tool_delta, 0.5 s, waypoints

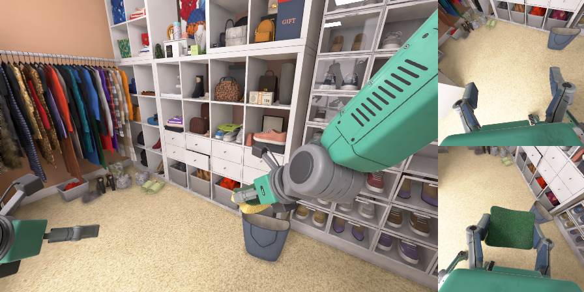R 82 269 387, -31 64 70, 91 0 41, 71. L -317 289 285, -5 65 76, 100 0 7, 116. Base. Head -14 20. Camera 420, 0 35 94, 100 0 0

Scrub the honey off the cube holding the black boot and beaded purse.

R500499500500500500499 L500499500500500500500 B644548506
